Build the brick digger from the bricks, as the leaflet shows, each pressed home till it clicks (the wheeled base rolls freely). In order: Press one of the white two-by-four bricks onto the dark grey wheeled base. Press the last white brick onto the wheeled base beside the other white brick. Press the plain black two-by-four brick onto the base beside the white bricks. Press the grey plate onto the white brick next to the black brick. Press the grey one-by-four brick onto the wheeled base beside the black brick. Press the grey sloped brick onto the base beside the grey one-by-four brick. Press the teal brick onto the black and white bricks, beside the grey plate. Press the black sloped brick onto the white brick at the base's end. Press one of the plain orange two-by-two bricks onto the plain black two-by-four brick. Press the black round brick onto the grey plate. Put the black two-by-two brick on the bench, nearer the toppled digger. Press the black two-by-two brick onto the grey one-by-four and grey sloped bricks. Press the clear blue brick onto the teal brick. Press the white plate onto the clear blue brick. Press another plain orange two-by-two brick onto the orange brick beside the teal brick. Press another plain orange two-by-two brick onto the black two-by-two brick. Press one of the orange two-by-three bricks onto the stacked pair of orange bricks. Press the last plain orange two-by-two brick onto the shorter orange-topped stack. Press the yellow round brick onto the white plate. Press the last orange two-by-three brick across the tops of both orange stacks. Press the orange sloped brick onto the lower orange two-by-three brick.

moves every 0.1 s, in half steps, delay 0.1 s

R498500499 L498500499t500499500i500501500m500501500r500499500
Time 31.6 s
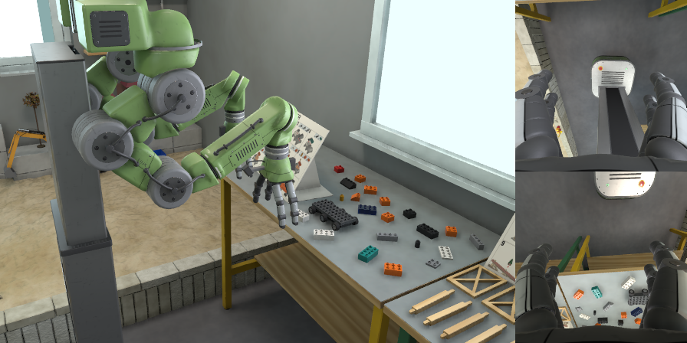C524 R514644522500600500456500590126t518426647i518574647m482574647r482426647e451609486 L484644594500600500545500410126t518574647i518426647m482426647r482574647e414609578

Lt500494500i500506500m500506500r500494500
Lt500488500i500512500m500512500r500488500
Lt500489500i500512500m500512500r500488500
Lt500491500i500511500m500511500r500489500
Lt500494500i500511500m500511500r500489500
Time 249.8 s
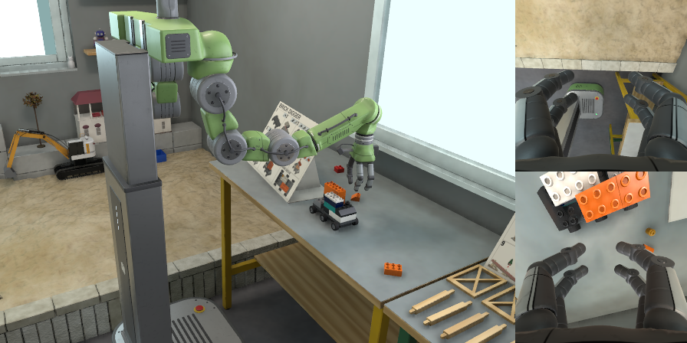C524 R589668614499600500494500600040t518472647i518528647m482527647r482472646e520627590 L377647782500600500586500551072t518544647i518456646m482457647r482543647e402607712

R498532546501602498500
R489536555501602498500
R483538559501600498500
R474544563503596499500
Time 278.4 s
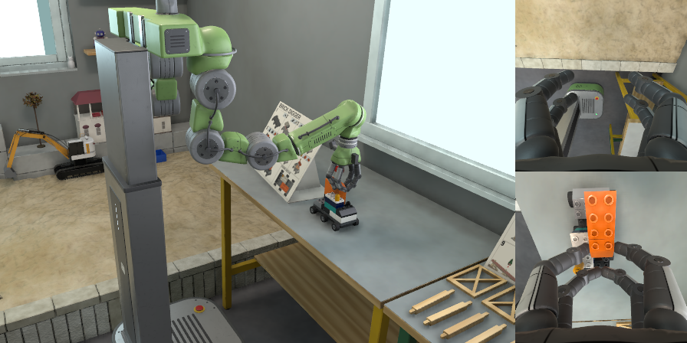C524 R574667605500600501589500546028t518479646i518523646m482506641r482493641e504627583 L377647782500600500586500551072t518544647i518456646m482457647r482543647e402607712

R497494496t500498500i500502500m500502500r500498500
R499480497t500491500i500509500m500515503r500485503
R501466498t500486500i500515500m500523504r500477504
R510462494t500483500i500517500m500528504r500472504
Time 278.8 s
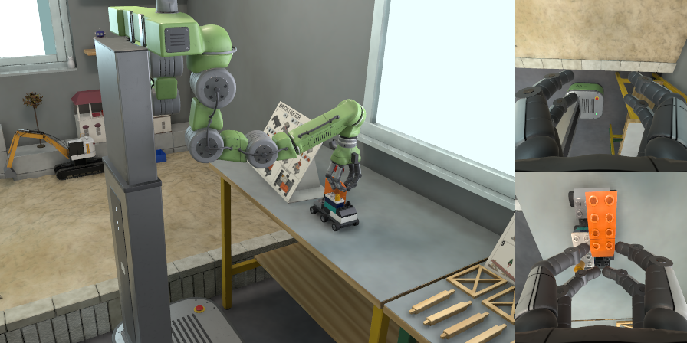C524 R574665604500600501589500546035t518476646i518527646m482511642r482489642e503625583 L377647782500600500586500551072t518544647i518456646m482457647r482543647e402607712

R523468485t500482500i500518500m500527502r500474502
R547480470t500482500i500518500m500524501r500476501
R570490460i500512500m500517501r500483501
R588496451i500506500r500489500
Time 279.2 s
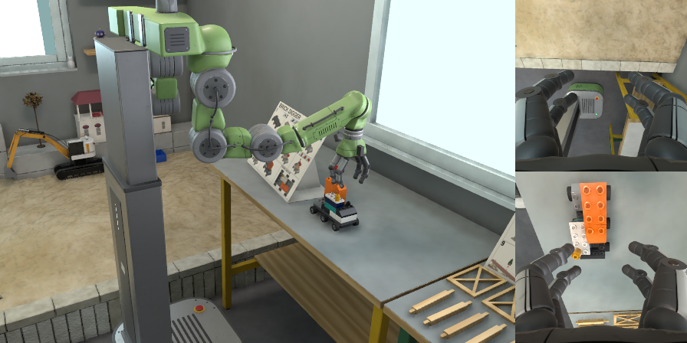C524 R579659602500600501589500546078t518454646i518548647m482543646r482458646e508620583 L377647782500600500586500551072t518544647i518456646m482457647r482543647e402607712

R595500448i500501500
R591502450499500497500i500499500m500502500
R579502456
R559502465
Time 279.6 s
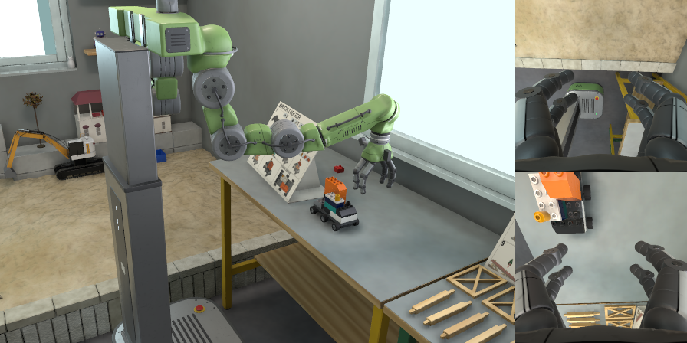C524 R597659592499600501589501546090t518447646i518554647m482552647r482447646e524616581 L377647781500600500586500551072t518544647i518456646m482457647r482543647e402607712

R539502477
R518500487
hold
hold
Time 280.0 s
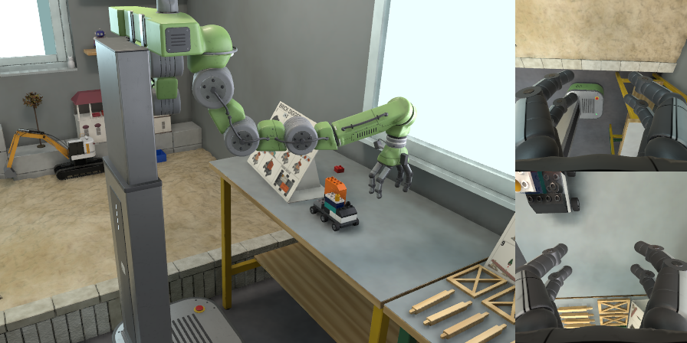C524 R607660587499600500589501546090t518447646i518553647m482553647r482447646e532613579 L377647781500600500586500551072t518544647i518456646m482457647r482543647e402607712

hold
hold
hold
hold
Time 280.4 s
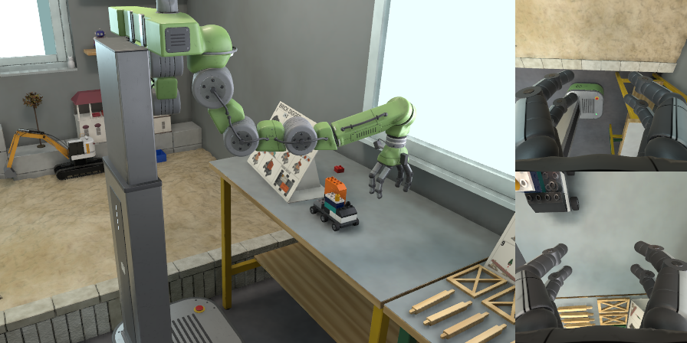C524 R607659587500600500589500546090t518447646i518553647m482553647r482447646e532614579 L377647781500600500586500551072t518544647i518456646m482457647r482543647e402607712

R499500497
hold
hold
hold
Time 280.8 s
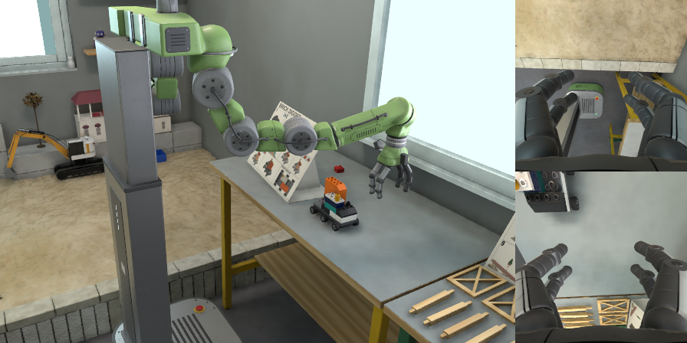C524 R607660587500600500589500546090t518447646i518553647m482553647r482447646e532614579 L377647781500600500586500551072t518544647i518456646m482457647r482543647e402607712

hold
hold
hold
hold
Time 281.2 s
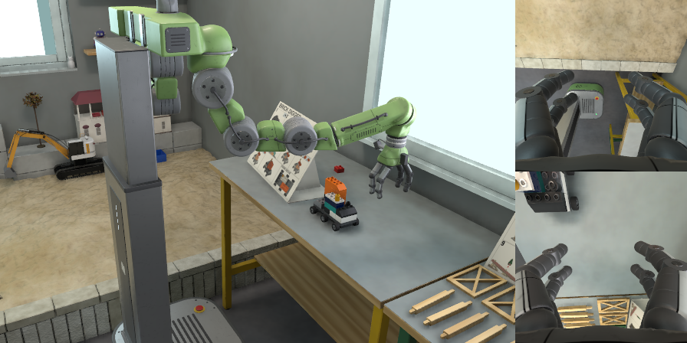C524 R607660587500600500589500546090t518447646i518553647m482553647r482447646e532614579 L377647781500600500586500551072t518544647i518456646m482457647r482543647e402607712

done
